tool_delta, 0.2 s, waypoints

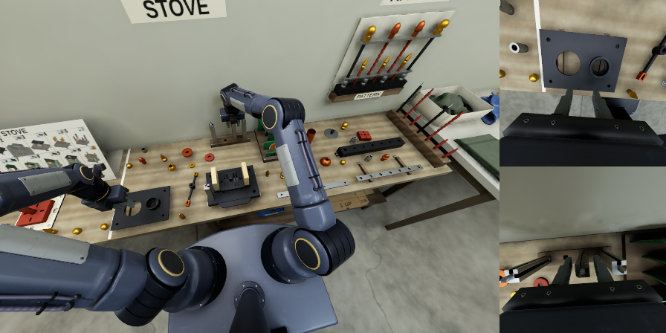R -86 628 655, -5 97 25, 98 0 19, 41. L -473 616 210, 1 100 0, 98 -1 20, 38. Base. Camera 756, 0 85 53, 100 0 0

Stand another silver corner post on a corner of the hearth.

R500500500500500500460 L500500500 B500500500
